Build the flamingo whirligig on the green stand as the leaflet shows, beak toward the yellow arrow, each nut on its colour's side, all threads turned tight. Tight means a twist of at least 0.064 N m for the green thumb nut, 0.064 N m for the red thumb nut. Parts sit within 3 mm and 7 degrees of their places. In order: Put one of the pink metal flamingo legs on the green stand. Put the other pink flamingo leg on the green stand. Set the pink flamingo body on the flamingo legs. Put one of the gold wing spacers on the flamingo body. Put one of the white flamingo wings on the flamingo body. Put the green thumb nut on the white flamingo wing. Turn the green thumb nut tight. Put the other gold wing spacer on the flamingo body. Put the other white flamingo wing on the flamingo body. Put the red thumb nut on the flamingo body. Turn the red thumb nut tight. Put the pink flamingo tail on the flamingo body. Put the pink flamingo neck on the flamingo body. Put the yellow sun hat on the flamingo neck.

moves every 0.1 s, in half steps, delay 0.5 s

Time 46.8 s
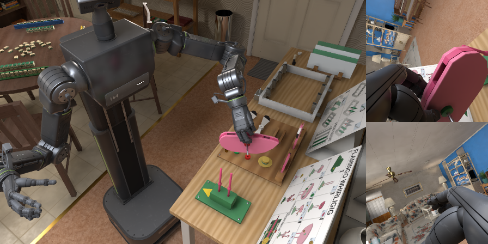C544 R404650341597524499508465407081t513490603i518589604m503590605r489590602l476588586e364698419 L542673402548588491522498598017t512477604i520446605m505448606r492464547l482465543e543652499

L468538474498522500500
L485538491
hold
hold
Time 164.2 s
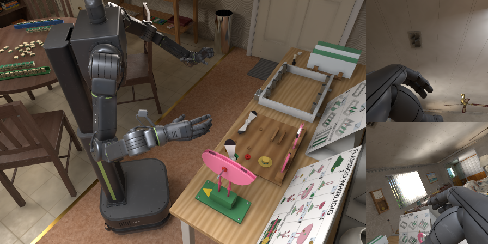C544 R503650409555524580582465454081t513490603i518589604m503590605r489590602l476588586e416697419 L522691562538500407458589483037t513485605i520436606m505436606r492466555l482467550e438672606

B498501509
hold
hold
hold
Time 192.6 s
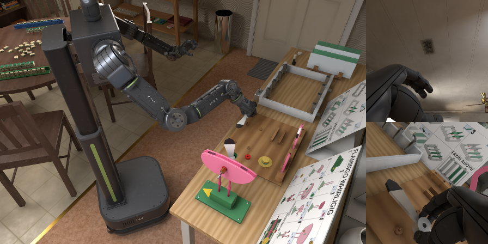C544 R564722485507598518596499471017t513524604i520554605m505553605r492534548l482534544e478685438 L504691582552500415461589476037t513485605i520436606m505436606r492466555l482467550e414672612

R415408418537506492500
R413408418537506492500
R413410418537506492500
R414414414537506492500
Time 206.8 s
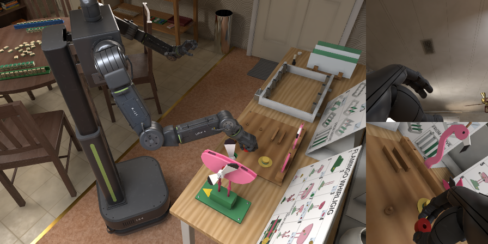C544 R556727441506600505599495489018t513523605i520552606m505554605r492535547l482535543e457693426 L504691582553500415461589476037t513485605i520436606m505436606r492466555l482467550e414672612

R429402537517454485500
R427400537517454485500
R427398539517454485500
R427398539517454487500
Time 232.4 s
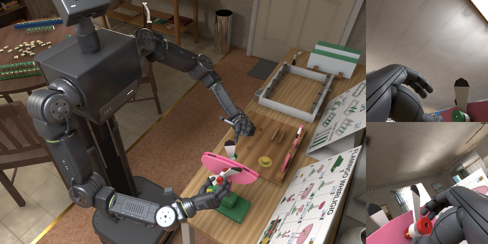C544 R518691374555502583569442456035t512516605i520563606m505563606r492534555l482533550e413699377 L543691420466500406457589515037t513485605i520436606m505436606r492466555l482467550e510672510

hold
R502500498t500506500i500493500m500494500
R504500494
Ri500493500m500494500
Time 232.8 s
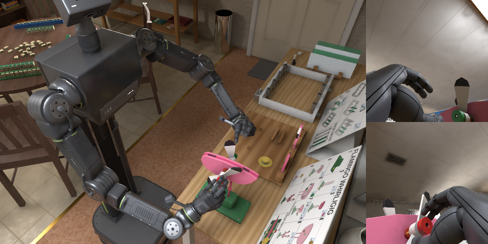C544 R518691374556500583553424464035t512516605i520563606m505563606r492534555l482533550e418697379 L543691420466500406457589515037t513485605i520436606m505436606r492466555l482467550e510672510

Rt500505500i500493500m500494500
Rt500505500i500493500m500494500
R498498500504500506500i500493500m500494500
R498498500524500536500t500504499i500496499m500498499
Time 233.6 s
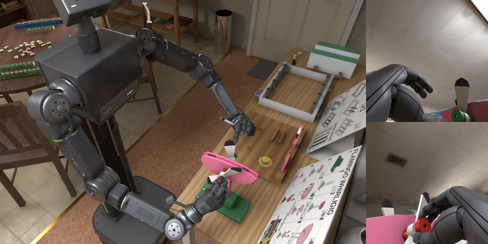C544 R519691373556500583553424463019t512522605i520552607m505554606r492534555l482533550e419697378 L543691420466500406457589515037t513485605i520436606m505436606r492466555l482467550e510672510

R494498504562502588500r500500498l501500498
R494502504557502580500r500500498l500500498
R492504501551502576500r500500498l500500498
R490504495549502575500
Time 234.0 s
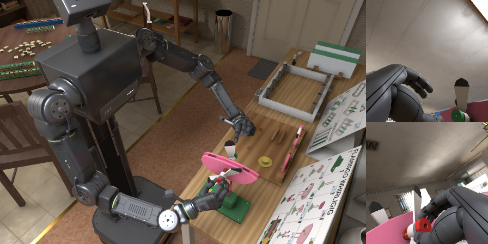C544 R520691374555501584579468448017t512524604i520552606m505554605r492534553l482533548e407697370 L543691421466500406457589515037t513485605i520436606m505436606r492466555l482467550e510672510

R491506491549502575500r500500498l500500498
R493506491554502586500
R494504494562500598500
R494500496554500588500m499493498r499501498l500501499
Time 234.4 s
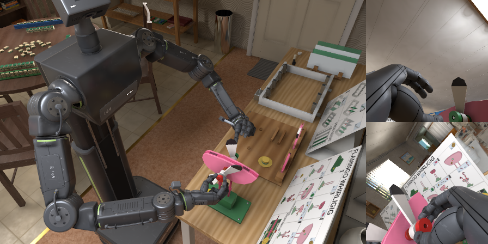C544 R520690375555499584581525447017t513523604i520551605m506554605r492534551l483533546e404676340 L543691420466500406457589515037t513485605i520436606m505436606r492466555l482467550e510672510

R496498496536500561500
hold
R498496502505498510500
hold
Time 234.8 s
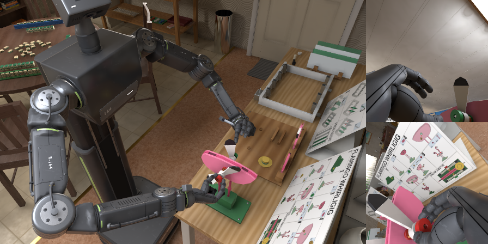C544 R519691375556498583564565459017t513523604i520551605m506553605r492534549l482533544e412653327 L543691420466500406457589515037t513485605i520436606m505436606r492466555l482467550e510672510

hold
R498500502t501511497i500494498m500495498r500501499l500501500
Rt500503500i500498500m500499500r500501500l500501500
Rt500499500i500501500m500501500r500499500l500499500
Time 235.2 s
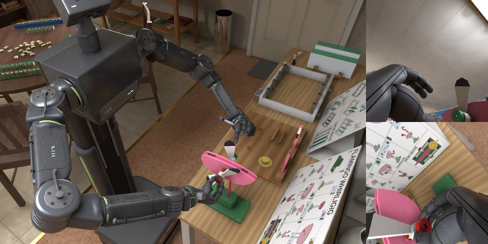C544 R518691374557499582538589474017t513523604i520551605m505554605r491535548l482534543e420637326 L543691420466500406457589515037t513485605i520436606m505436606r492466555l482467550e510672510

R498500500496500494500t500499500i499502500m500502500r500499500l500499500
R498498502476500464500t500499500i499502500m500502500
R498498502454500433500t500498500i500503500m500503500
R496498504444500416500t500494500i500508500m500506500r500500501l501500501
R496496502445500418500t500492500i500509500m500506500r500501504
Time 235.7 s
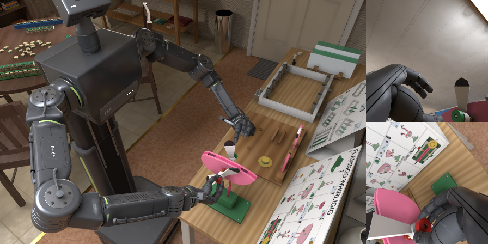C544 R518692374556500583538589475019t513522605i520552606m505554605r491535547l482535543e420637326 L543691420466500406457589515037t513485605i520436606m505436606r492466555l482467550e510672510

R496496502451502425500t500494499r500499504l501499504
R498496500453502429500t500499500e423698599
R496498498453504429500m501501500r500498503e430708642
R493502491453506429500t500502500r500500502
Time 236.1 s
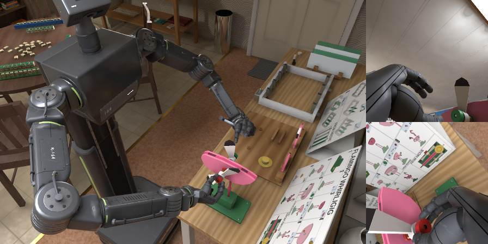C544 R519692374556499583555575463024t513520605i520555606m505557605r491534547l481534543e415646326 L543691420466500406457589515037t513485605i520436606m505436606r492466555l482467550e510672510

R491504487451506425500r500500502l500500501
R489506489444506410500l500500501e520632708
R491508491435504397500r500500502l500500501e560588682
R490506495428504385500l500500502e593544639
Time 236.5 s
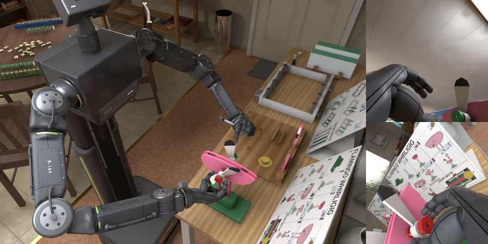C544 R519690376554500584580533450036t513514604i519563606m505562605r492533552l482533547e404673337 L543691420466500406457589515037t513485605i520436606m505436606r492466555l482467550e510672510

R492502499431504389500e603510583
R494498502453504421500r500501501
R496498502475504454500
R496496502
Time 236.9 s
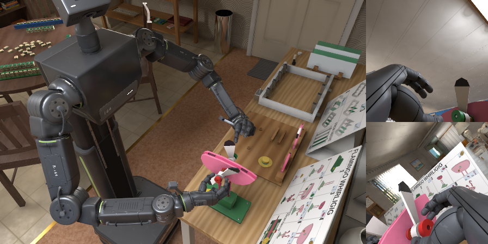C544 R519691375554501584583482447035t513516604i519563606m506563605r492533554l482532548e404696367 L543691420466500406457589515037t513485605i520436606m505436606r492466555l482467550e510672510

R496498502498500494500
hold
hold
hold
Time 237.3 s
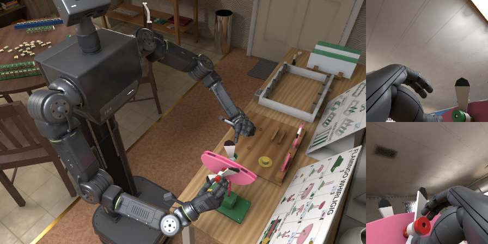C544 R518691374556501583560430460035t513516604i519563606m506563605r492533555l482532550e415698377 L543691420466500406457589515037t513485605i520436606m505436606r492466555l482467550e510672510

hold
hold
R496498498
hold
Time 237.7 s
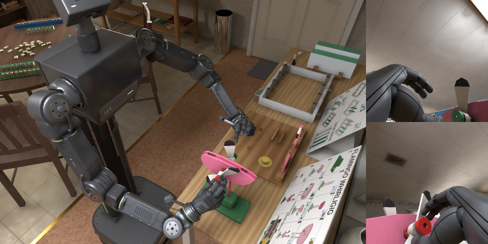C544 R518691374556499583554424463035t513516604i519563606m506563605r492534556l482532550e417698378 L543691420466500406457589515037t513485605i520436606m505436606r492466555l482467550e510672510

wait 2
Rt500501500i501498500m500499500
Rt500505500i501494500m500495500
Ri500494500
R496498500t500505500i500493500m500495500
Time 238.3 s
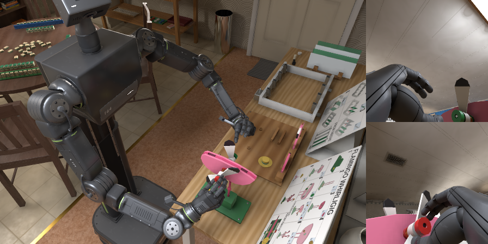C544 R518691374556499583554424463035t513516604i519563606m506563605r492534556l482532550e417698378 L543691420466500406457589515037t513485605i520436606m505436606r492466555l482467550e510672510

Rt500504500i500493500m500495500
Rt500504500i500493500m500495500
Rt500502500i500493500m500494500
Rt500499500i500499499m500494500
Rt500503499i499496498m500499499
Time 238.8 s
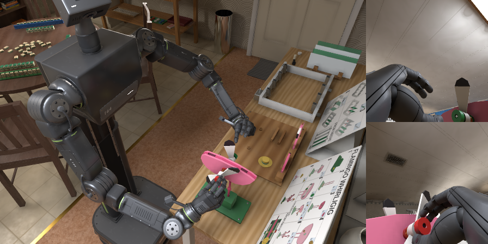C544 R518691374556499583554424463025t513520604i520557606m506558605r492534556l482532550e417698378 L543691420466500406457589515037t513485605i520436606m505436606r492466555l482467550e510672510

Rt500511497i499494498m500498498r500500499l500500499
Rt501517496i499492498m499496498r500500497l501500498
Rt501518495i498491497m499494497
Ri498490497l501501498
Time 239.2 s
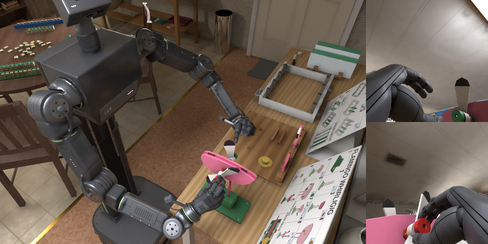C544 R518691374556499583554424463020t513520605i521552606m506552606r492534556l482532550e417698378 L543691420466500406457589515037t513485605i520436606m505436606r492466555l482467550e510672510

Rt502516496m500493497r500500498l501500498
Rr500500498
Rm500494498r500500498l500500498
R498498500500500502500t502515496r500500498l500500498
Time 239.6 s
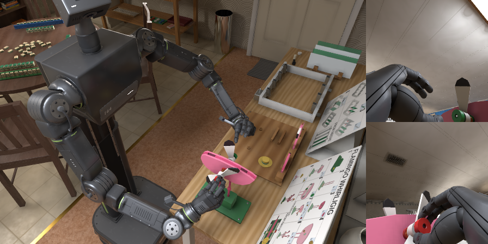C544 R518691374556499583554424463018t512522604i520552606m505552605r492534553l483533548e417698378 L543691420466500406457589515037t513485605i520436606m505436606r492466555l482467550e510672510

R498498500516500525500t502511497i498492497m500496498r500500498
R498498498540498561500r500500498l500501498
R498498498562498592500t502512497r500500498e410500444
R498496500573500609500t502514497r500501498
R498496502571502603500t503515496i499492498m499494498l500501499e423434340
R498498502564504591500t503517496i499491498
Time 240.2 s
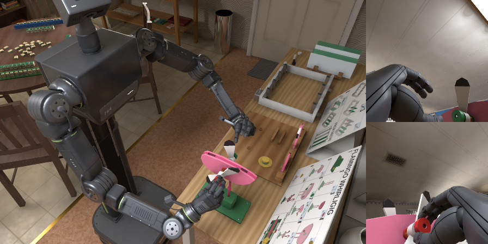C544 R518691374556499583554425463018t512522604i521552606m505552605r492534550l483533545e417698378 L543691420466500406457589515037t513485605i520436606m505436606r492466555l482467550e510672510

R496500500557504580500t503516495i498491497r499501499
R494502500551502574500m500493498
R492504495547502571500m500493497
R493506491547502571500
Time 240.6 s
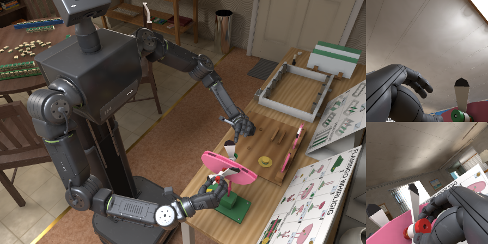C544 R519691374554501584581473448018t512522605i520551605m506553605r492534548l482534543e406698371 L543691421466500406457589515037t513485605i520436606m505436606r492466555l482467550e510672510

R493506489547502575500
R495506492554500588500
R495502492560498594500e568366478
R496500494547498575500e551414493
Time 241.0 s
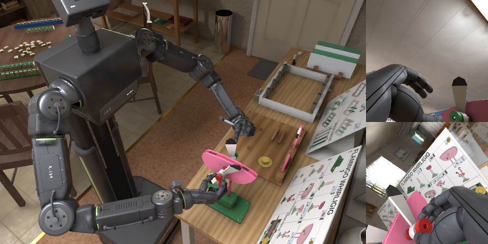C544 R519690375555499584581526447017t512522604i520551606m505553605r491535547l482535543e403678342 L543691420466500406457589515037t513485605i520436606m505436606r492466555l482467550e510672510

R496498498527500546500
R498498502
hold
R498498502500498502500t504512497i499493498m500495499r500501499
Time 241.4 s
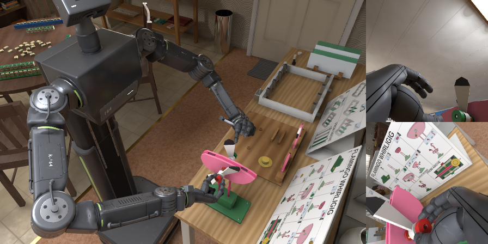C544 R518691374556498583560570461017t512522604i520551606m505552605r491535547l482535543e413649327 L543691420466500406457589515037t513485605i520436606m505436606r492466555l482467550e510672510

hold
hold
hold
Rt501506499i499496499m500497499
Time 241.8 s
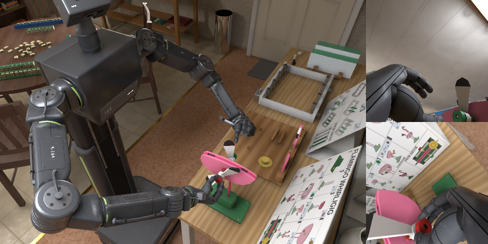C544 R518691374557499582538589474017t512522604i520551606m505553605r491535547l482535543e419638326 L543691420466500406457589515037t513485605i520436606m505436606r492466555l482467550e510672510

Rt499500500i499500500m500501500
R498500500t500499500i500501500
Rt500499500i500502500m500502500
Rt500498500i500502500m500502500
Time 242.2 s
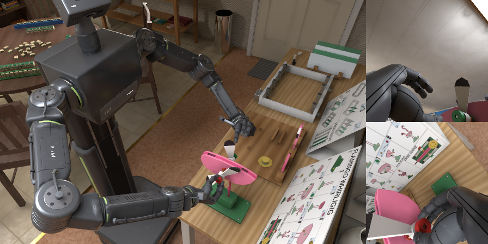C544 R518691374556500583538589475018t513522604i520551606m505553606r491536547l482535543e419638326 L543691420466500406457589515037t513485605i520436606m505436606r492466555l482467550e510672510

Rt500498500i500503500m500503500
Rt500493500i500510500m500508500r500499503l500500502
Rt501495500i500509499l500499502
Rt501498500r500498506l500498505
Rr500500504l500499503
Rt500501500r500500502
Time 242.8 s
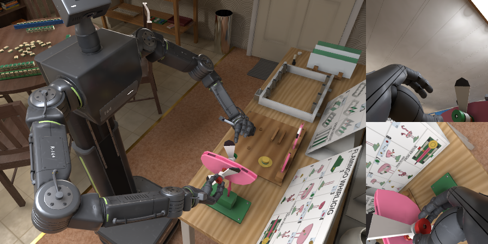C544 R518691374556500583538589475023t512519605i520554606m505556606r491536547l482535543e419638326 L543691420466500406457589515037t513485605i520436606m505436606r492466555l482467550e510672510

Rr500500502l501500501
Rl501500501
hold
R496498502487500481500r500500502l500500501
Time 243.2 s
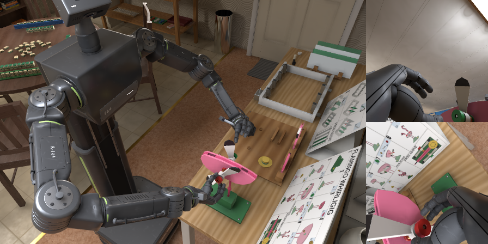C544 R518691374556500583538589475036t513515605i520563605m505563606r491534551l482533546e419638326 L543691420466500406457589515037t513485605i520436606m505436606r492466555l482467550e510672510

R498498502464500445500l500500501
R496496502447500422500l500500502
R496496502444500416500
R496494502449502422500
R498496504453502429500
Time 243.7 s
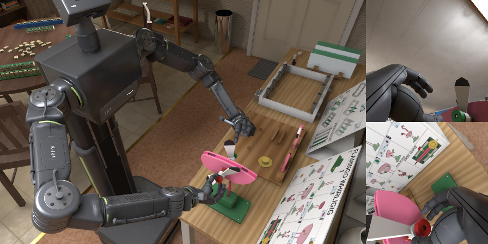C544 R519691374556500583540588474035t513516605i520563605m505563606r491534554l482533548e419638326 L543691420466500406457589515037t513485605i520436606m505436606r492466555l482467550e510672510

R498496502455502431500e426704617
R494500496455504431500e439706658
R491502489453506429500
R489504487447506418500
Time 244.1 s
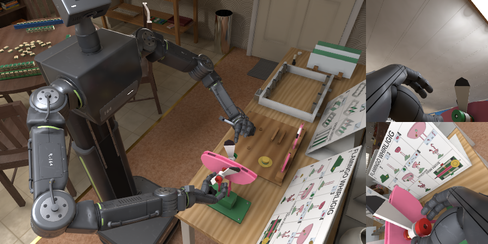C544 R519691374555500584571554454035t513516605i520563605m505563606r491534556l482533550e411654328 L543691420466500406457589515037t513485605i520436606m505436606r492466555l482467550e510672510

R489506489438504404500e539614699
R490508495431504389500e577568666
R492506499426504381500
R494500502441504400500
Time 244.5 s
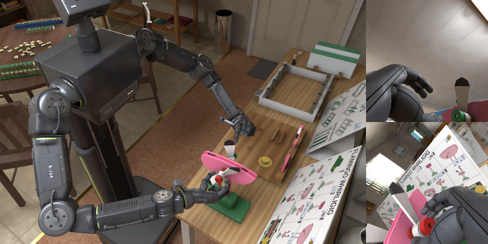C544 R519690375554501584584511446035t513516605i520563605m505563606r491534556l482533550e402684347 L543691420466500406457589515037t513485605i520436606m505436606r492466555l482467550e510672510

R496496502462504433500
R496496502
hold
hold
